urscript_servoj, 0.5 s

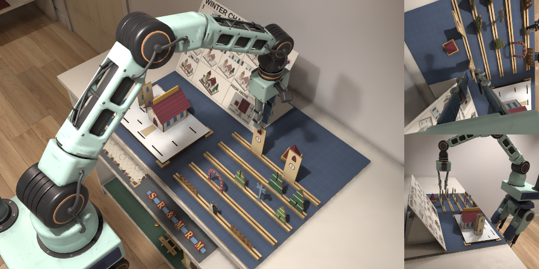R joints -7 46 -19 74 15 63 77, 627 -44 991, -1 0 -100, -100 1 1, 22. Torso joints 399. Base. Camera -45 -543 1914, 42 48 -77, 75 -66 0
servoj([-0.1261, 0.7997, -0.3351, 1.2889, 0.2659, 1.1050, 1.3425])
rq_move(214)
set_torso([0.399])
set_base([0.000, 0.000, 0.0000])

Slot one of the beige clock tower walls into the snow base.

servoj([-0.1255, 0.8127, -0.3261, 1.3260, 0.2729, 1.0419, 1.3264])
set_base([0.000, 0.000, -0.0001])
